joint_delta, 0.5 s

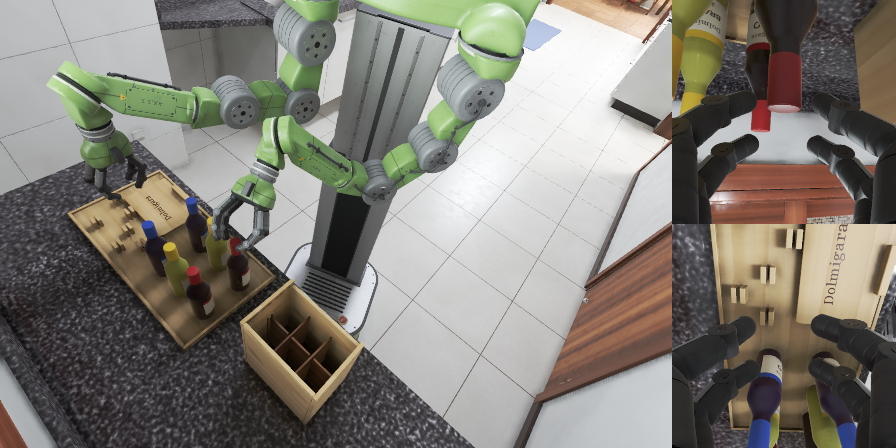R joints 36 4 83 28 115 154 -85, 463 -479 204, 0 0 -100, -96 28 0, 38, tips 19 -27 146, 18 27 147, -18 27 147, -18 -27 147. L joints -57 9 25 95 108 113 90, 494 -167 213, 75 -8 -66, 11 99 0, 38, tips 18 27 147, 18 -27 147, -18 -27 147, -18 26 147. Torso joints 840. Base. Camera 890 113 874, -63 -11 -77, -34 93 15

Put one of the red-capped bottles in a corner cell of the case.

R500500500500500500500501t500500500i500500500m500500500r500500500 L500502499497501498502487t500493500i500506500m500506500r500493500 B500500500
